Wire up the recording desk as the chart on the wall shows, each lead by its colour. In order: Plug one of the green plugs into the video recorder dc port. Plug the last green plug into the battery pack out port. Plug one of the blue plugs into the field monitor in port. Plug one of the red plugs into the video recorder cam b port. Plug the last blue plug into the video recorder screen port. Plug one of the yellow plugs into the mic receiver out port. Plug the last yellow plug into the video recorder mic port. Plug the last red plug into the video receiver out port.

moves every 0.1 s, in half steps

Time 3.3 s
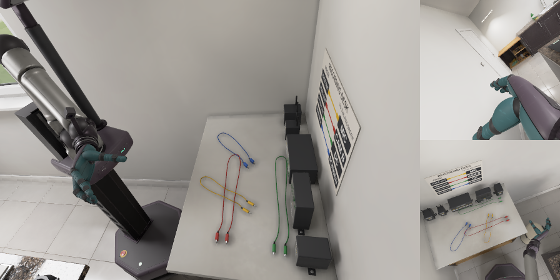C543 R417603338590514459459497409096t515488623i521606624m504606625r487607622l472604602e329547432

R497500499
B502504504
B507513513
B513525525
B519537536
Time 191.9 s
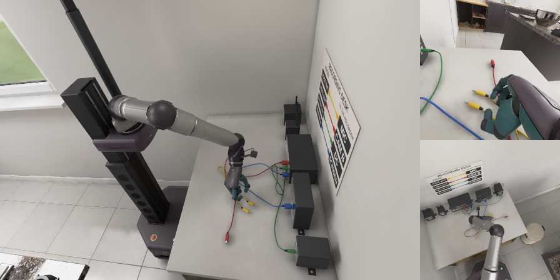C543 R499719388533591473436500423011t517528607i517566607m506544574r490540566l478539560e439611406

R507508493494500506500
R518516484487502510500
R526524477482502516500
R528528473480500517500
R523532476485500514500
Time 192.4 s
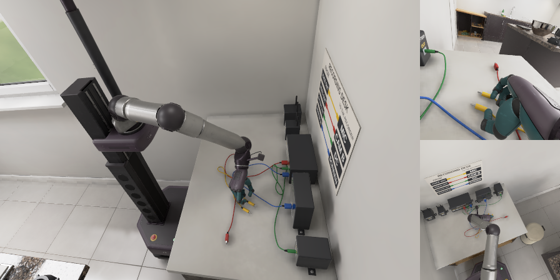C543 R503723384525590465436488424012t517528607i517566607m506544574r490540566l478539560e444618410

R516534483
R508532490
R502526496
R502516499
R500510500501500497500t500505500i500495501
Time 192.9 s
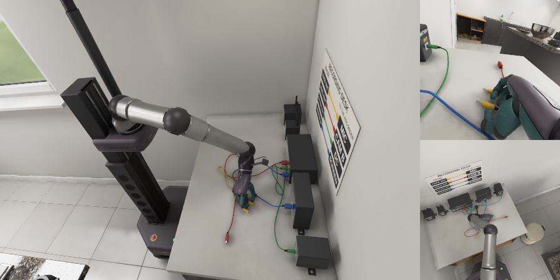C543 R505728383523590462437484424011t517528607i517566607m506544574r490540566l478539560e447625413

R500508500506500494500
R498508501513500487500i501495500
R498506501518500484500t500502500i501494500
R497506499520500483500i501494499
Rt500501500i501494499
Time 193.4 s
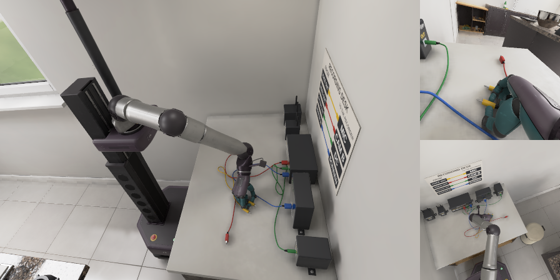C543 R505729383530591471436497423002t518534606i519557608m506544574r490540566l478539560e445623409

R497502499509500492500t500500499i500497498
Rt501508496i501492495m500500498r500500498l501500498
Rt502515492i503487491m500500497r500500497l501500497
Ri503487492m500500497r500500497
Rt501509495i502491495m500500497r500500497l501500497
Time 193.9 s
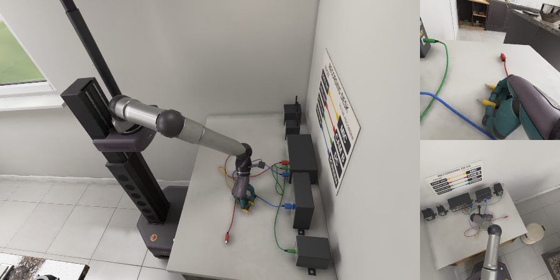C543 R505730383533591473436500423000t518535605i519556607m506544571r490540563l479539557e443622407

Rt500505497i501494497m500500497r500500497
Rm500500497r500500497l501500498
Rm500500497r500500497l500500498
Rm500500497l500500498
R497500499m500500497r500501497l500500498
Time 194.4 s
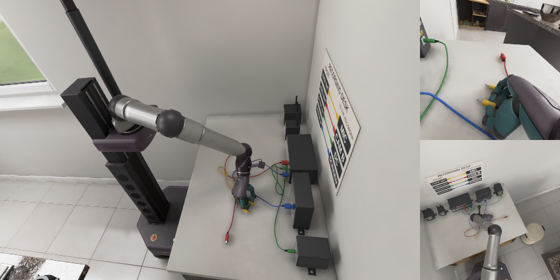C543 R505730383532591473436500423000t518535605i519556607m506544565r490540558l479539553e443622407

hold
Rm500501498l500501499
R497502499t500506497i501493497m500501498r499501499l500501499
Rt501508496i502492496l500501499
Rt501510495i502490495r500502499l500501499
Rt501512493i502488493
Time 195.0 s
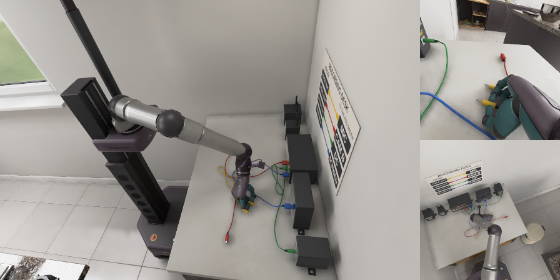C543 R505730383533591473436500423000t518535605i519556607m506545563r490542557l478541551e443622407

Rt501514492i502487492l500501499
R498494501t501515491i502485491
R498480501t502517490i502483490
R502458511502498499500r499501500
R506434522503496498500t501514493i502487493r499501499
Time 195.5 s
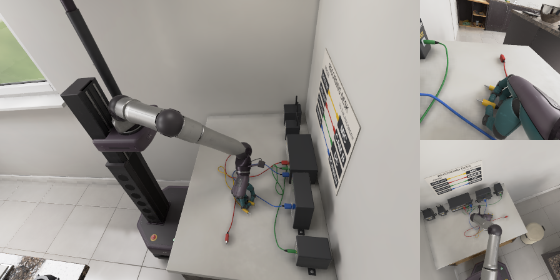C543 R505728383533591473436501423000t518535606i519555608m506545563r490543556l478542551e442621407

R514420546509492495500t501509495i502491495m500501499l500501500
R524412570512488493500t501508496i501492496
R533414592518484491500e484438505
R538420608520482490500e488448507
R541432618524482490500
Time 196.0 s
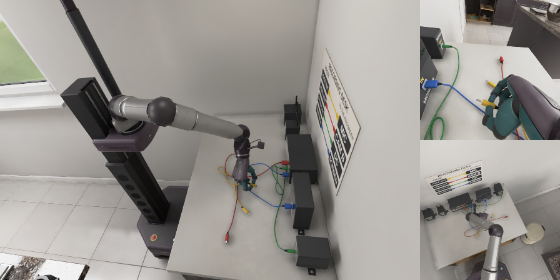C543 R510712397538591484443510419001t518535606i519555608m506546562r490543555l478542550e439608408

R546444624524480490500m500499501
R548454628526480489500l501499500
R549462630526478489500
R550470631527478491500
R552476630527478491500
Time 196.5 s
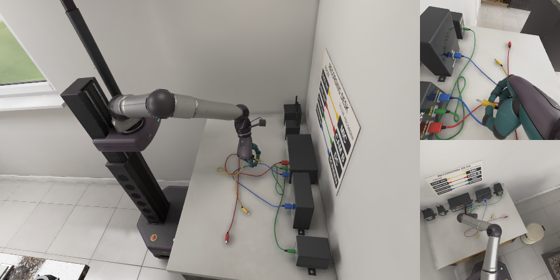C543 R520703424545589506455528415000t518535606i519555608m506545563r490543555l478542550e440603411

R553484632527478491500
R554490631527478491500
R554498634528478492500
R556504630528478492500e536546527
R556514630528478492500
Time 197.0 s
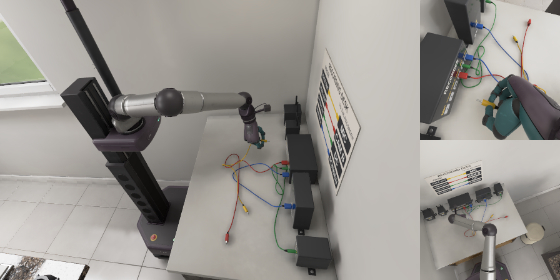C543 R531701451547583529470546416000t518535606i519556608m506545563r490543555l478542550e446608417

R558524629528478492500t501510495i502490495
R559536623528480492500t501512493i502489493
R560548618526480493500t502514492i503487492
R558562603523484495500t502515491i501485490
R553574583518486496500t503517490i500484489
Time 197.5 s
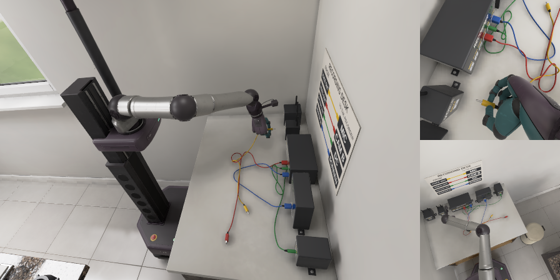C543 R543708477545574550483562423000t517535606i519555608m506545563r490543555l478542550e454621426

R542576557514490496500t503518489i503484489
R529568532
R516548514
R508528505t502516490i503485490
Rt502512493i502489493m500501499l500501500
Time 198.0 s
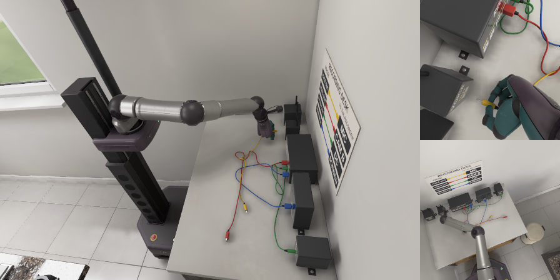C543 R549720485543570556488567426000t518535606i519555608m506545563r490543555l478542550e458633433

Rt501508496i501493496
hold
Ri500492495
Rt502508496
hold
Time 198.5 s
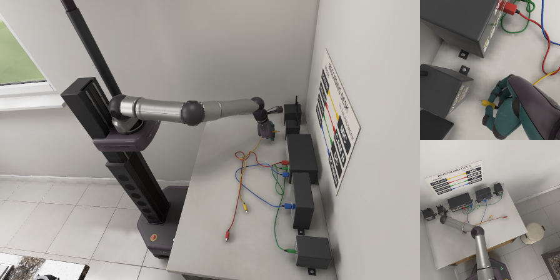C543 R549721485543570556488567426001t518535606i519556608m506546562r490543555l478542550e458633433

hold
R498496497
hold
hold
R499496498
R503496498500502500500
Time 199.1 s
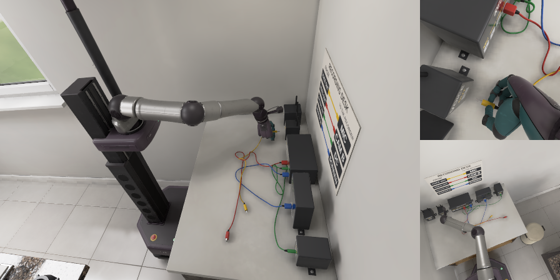C543 R549721484543570556488567426001t518535606i519556608m506546562r490543555l478542550e458633433

R510496496
R511498495500504500500
R511498495
R511498495502504499500
R513498494502504499500
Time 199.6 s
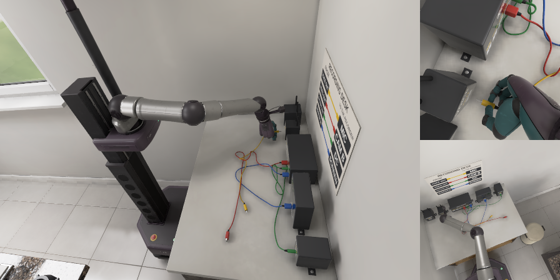C543 R552721484544570556486567427001t518535606i519556608m506546562r490543555l478542550e459634435

R513498494500504500500
R513498494500504500500
R511496495
R510496496
R508496498
